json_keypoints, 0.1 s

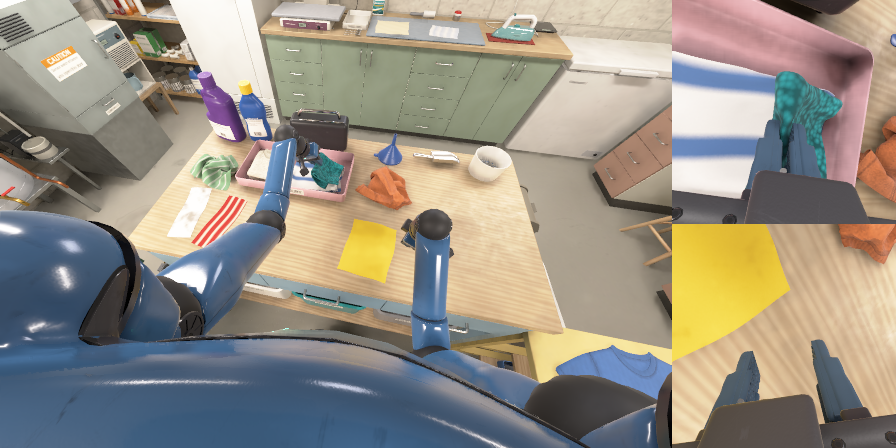R 498 -149 92, 39 0 -92, 85 -38 36, 48. L 767 235 95, 48 -28 -83, 1 -95 32, 10. Base. Camera 98 15 740, 52 11 -85, 21 -98 0
{"right": {"points": [451.7, -148.3, 202.4, 469.3, -136.0, 79.5, 527.3, -161.6, 104.1]}, "left": {"points": [709.3, 268.7, 195.2, 766.9, 221.4, 100.0, 766.5, 249.3, 90.4]}, "base": [0.0, 0.0, 0.000]}

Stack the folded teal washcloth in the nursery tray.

{"right": {"points": [451.7, -148.3, 202.3, 469.3, -136.0, 79.4, 527.3, -161.6, 104.0]}, "left": {"points": [709.5, 289.0, 181.5, 766.8, 238.3, 88.1, 766.5, 262.0, 78.6]}, "base": [0.0, 0.1, 0.000]}
